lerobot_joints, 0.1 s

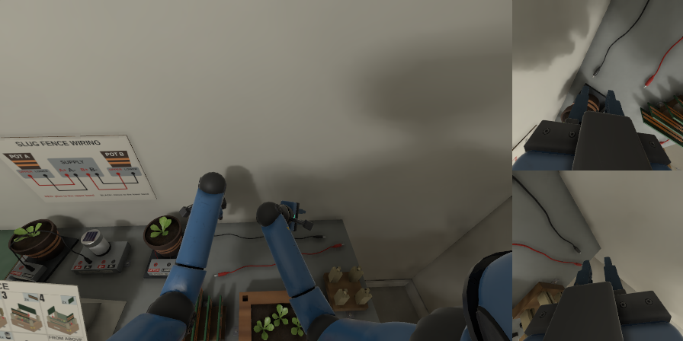R joints -10 9 99 -44 -92 -55, 551 -287 1009, 31 -65 -69, 72 -31 62, 26. L joints -24 31 81 -12 -104 -61, 607 36 1026, 21 14 -97, -96 -14 -22, 33. Torso joints 786. Base. Camera 109 -17 1716, 70 -16 -69, -22 -98 0
{"right_j1.pos": -10.4, "right_j2.pos": 9.4, "right_j3.pos": 98.9, "right_j4.pos": -44.3, "right_j5.pos": -92.2, "right_j6.pos": -54.9, "right_grip.pos": 27, "left_j1.pos": -23.7, "left_j2.pos": 30.7, "left_j3.pos": 81.2, "left_j4.pos": -12.4, "left_j5.pos": -103.9, "left_j6.pos": -61.0, "left_grip.pos": 35, "t1.pos": 786.1, "forward.pos": 0.0, "left.pos": 0.0, "turn_left.pos": 0.0}

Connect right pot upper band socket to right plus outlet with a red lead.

{"right_j1.pos": -10.3, "right_j2.pos": 9.5, "right_j3.pos": 99.5, "right_j4.pos": -44.3, "right_j5.pos": -92.6, "right_j6.pos": -55.4, "right_grip.pos": 27, "left_j1.pos": -23.8, "left_j2.pos": 31.0, "left_j3.pos": 81.6, "left_j4.pos": -12.5, "left_j5.pos": -104.4, "left_j6.pos": -61.0, "left_grip.pos": 35, "t1.pos": 760.4, "forward.pos": 0.1, "left.pos": 0.0, "turn_left.pos": 0.0}
